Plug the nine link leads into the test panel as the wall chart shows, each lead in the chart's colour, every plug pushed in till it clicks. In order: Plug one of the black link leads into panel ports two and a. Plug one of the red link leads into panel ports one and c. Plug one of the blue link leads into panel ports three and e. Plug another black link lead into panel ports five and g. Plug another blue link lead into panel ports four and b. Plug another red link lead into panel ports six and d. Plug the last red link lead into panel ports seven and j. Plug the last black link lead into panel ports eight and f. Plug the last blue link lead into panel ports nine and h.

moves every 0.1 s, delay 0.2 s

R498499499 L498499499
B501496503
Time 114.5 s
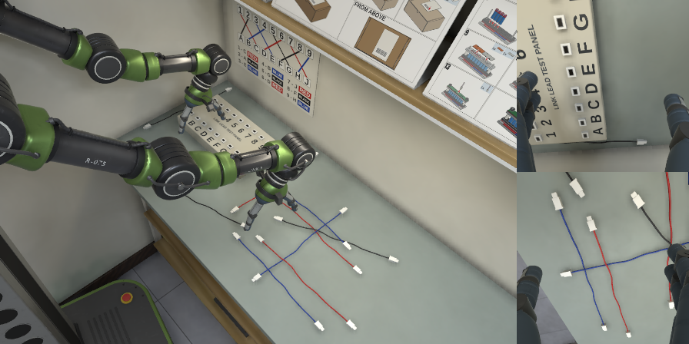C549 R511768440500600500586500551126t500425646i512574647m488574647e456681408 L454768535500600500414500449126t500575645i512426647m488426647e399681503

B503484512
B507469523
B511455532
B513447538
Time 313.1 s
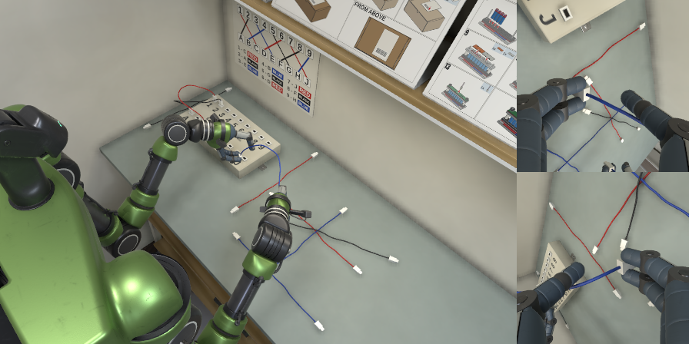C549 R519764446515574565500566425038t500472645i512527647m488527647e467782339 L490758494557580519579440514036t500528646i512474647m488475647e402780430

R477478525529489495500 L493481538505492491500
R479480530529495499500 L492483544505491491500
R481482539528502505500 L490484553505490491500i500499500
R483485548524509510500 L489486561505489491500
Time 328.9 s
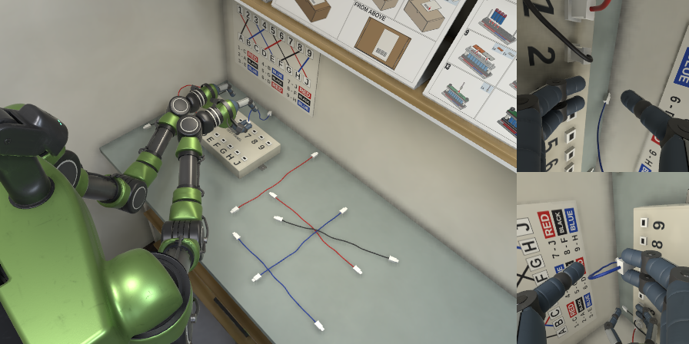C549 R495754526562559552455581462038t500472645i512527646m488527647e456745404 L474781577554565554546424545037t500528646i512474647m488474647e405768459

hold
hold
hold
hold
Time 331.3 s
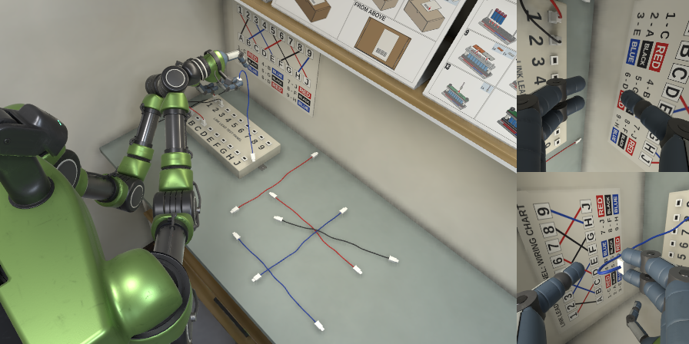C549 R488712529562559552455581461038t500472645i512527647m488527647e453729414 L465750570554565553547424545037t500528646i512474647m488474647e403768460

hold
hold
hold
hold
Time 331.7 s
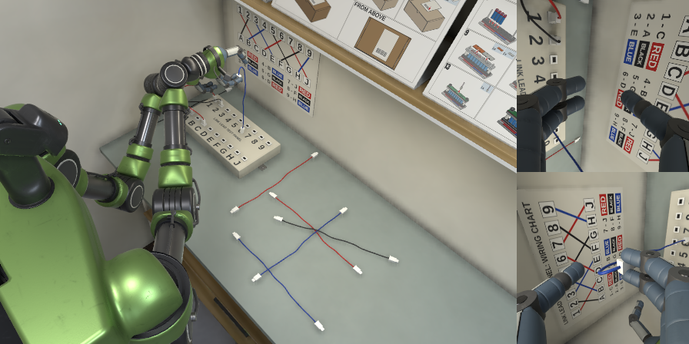C549 R488710530562559552455581461038t500472645i512527647m488527647e452727415 L464749569554565553547424546037t500528646i512474647m488474647e402768460

hold
hold
hold
hold
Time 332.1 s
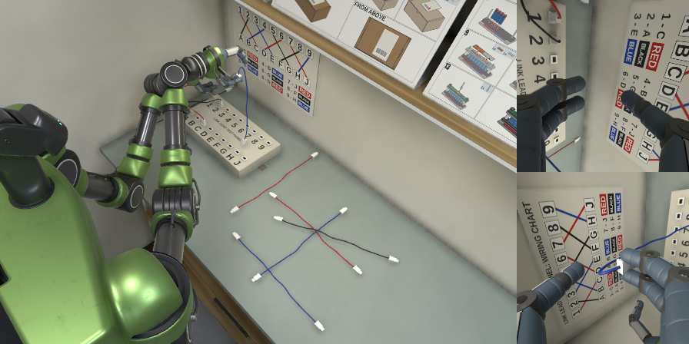C549 R488710530562559552455581461038t500472645i512527647m488527647e452727415 L464749569554565553547424546037t500528646i512474647m488474647e402768460

hold
hold
hold
hold
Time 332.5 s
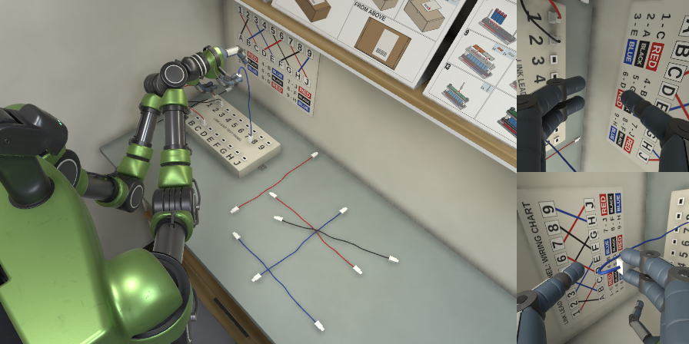C549 R488710530562559552455581461038t500472645i512527647m488527647e452727415 L464749569554565553547424546037t500528646i512474647m488474647e402768460

R493493490502500500500 L492496490501502502500t500501500i500498500m500498500
R485488482504500500500 L484494480503504504500t500510500i500490500m500490500
R472484469504500499500i500500499 L473496467503510508500t500518500i500482500m500482500
R462483459 L468501456503515512500t500525500i500475500m500475500
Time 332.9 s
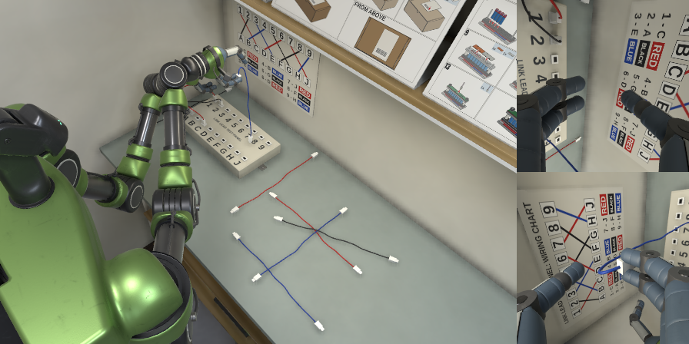C549 R488709529562559553455581462038t500472645i512527647m488527647e452727415 L463749568554566553548425545038t500528646i512473647m488473647e402768459

R457486454500502499500 L465509451503521516500t500527500i500472500m500472500
R455490452498502499500 L465515448502524518500t500527500i500472499m500475500
R456494453496502500500 L465519448503526518500i500481499m500481499
R457496454496501500500 L465521448503525516500t500510499
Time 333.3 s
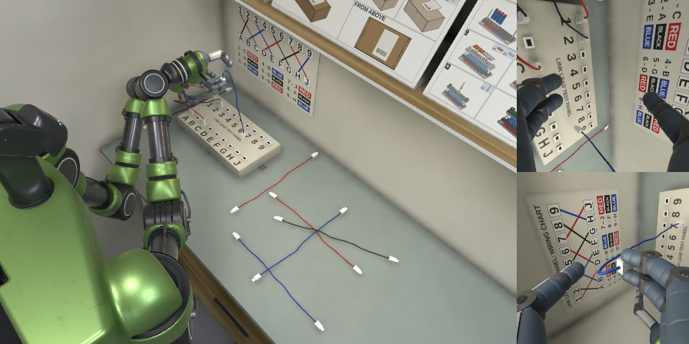C549 R476704516562557554456582464038t500472645i512527646m488527647e446735410 L453750555553571547564431533094t500556646i512445648m488445647e397772454

R463495459498500501500i500500501 L467518454503520513500
R469496466499499501500 L472513463502514509500
R481496477500499501500 L482508476501508505500
Rm500501500
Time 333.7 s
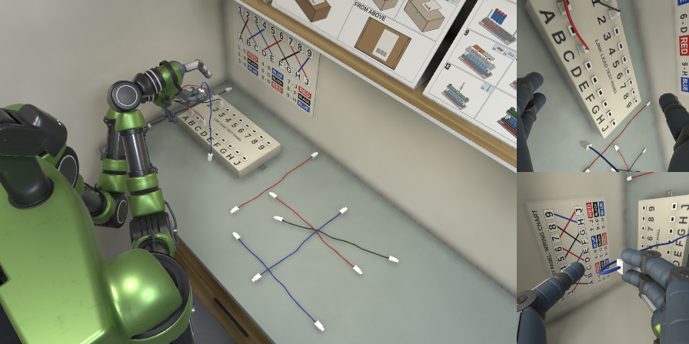C549 R462703502562558552456581462038t500472645i512527646m488527647e438741404 L442756539550578537581442512122t500570646i512431647m488431646e392775449

L497501495500502501500
hold
hold
hold
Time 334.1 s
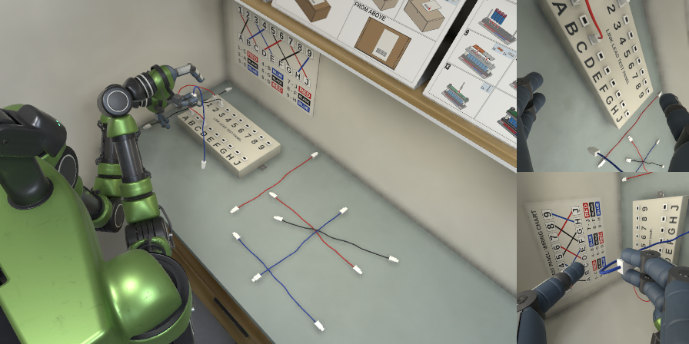C549 R459702498562559552455581462038t500472645i512527647m488527647e436743402 L439758535550580535583445507122t500570645i512431647m488431646e390776446

hold
Rm500499500
hold
hold
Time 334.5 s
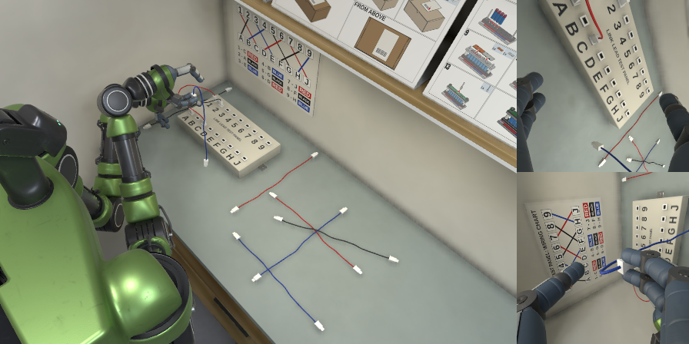C549 R459702498562559552455581462038t500472645i512527647m488527647e436743402 L439758535550580535583445507122t500570645i512431647m488431646e390776446

hold
hold
R501512496
R504526494499499499500
